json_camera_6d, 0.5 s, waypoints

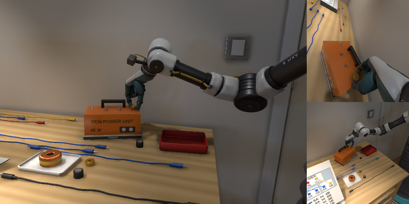R -70 10 848, -4 97 23, -70 -19 69, 14, tips 14 28 124, 15 69 125, 7 45 63, -10 43 56, -22 42 51. Base. Camera 1138, 3 -97 -23
{"arm": {"position": [-0.070, 0.010, 0.848], "rotation": [-0.717, 0.132, -0.684, -0.696, -0.186, 0.693], "gripper": 0.014, "thumb": [0.014, 0.028, 0.124], "index": [0.015, 0.069, 0.125], "middle": [0.007, 0.045, 0.063], "ring": [-0.010, 0.043, 0.056], "little": [-0.022, 0.042, 0.051]}, "base": [0.000, 0.000, 0.000]}

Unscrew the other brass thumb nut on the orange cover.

{"arm": {"position": [-0.072, 0.011, 0.846], "rotation": [-0.958, -0.091, 0.273, 0.287, -0.217, 0.933], "gripper": 0.015, "thumb": [0.014, 0.026, 0.124], "index": [0.015, 0.069, 0.125], "middle": [0.006, 0.044, 0.071], "ring": [-0.010, 0.042, 0.060], "little": [-0.021, 0.039, 0.057]}, "base": [0.000, 0.000, 0.000]}
